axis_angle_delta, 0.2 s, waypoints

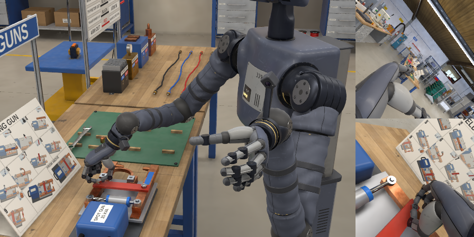R 554 -205 56, 0 1 -100, 99 -15 0, 5, tips 18 32 106, 19 60 109, 7 45 62, -10 42 56, -22 41 51. L 461 488 501, 100 8 4, 8 -99 -11, 96, tips 15 12 123, 21 -106 124, 4 -106 125, -13 -107 122, -28 -104 102. Base. Camera 737 1124 872, -30 -86 -41, -95 33 -1

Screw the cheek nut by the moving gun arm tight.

right position: -0.1 0.1 -0.1; rotation: -0.01 0.01 -1.00 46.4; gripper: 0.0; thumb: 0.0 0.5 -0.3; index: 0.1 -0.9 -0.4; middle: 0.0 -0.1 0.1; ring: 0.0 0.0 0.0; little: 0.0 0.0 0.0
left position: 0.1 0.1 -0.1
base: 0.0 0.0 0.0
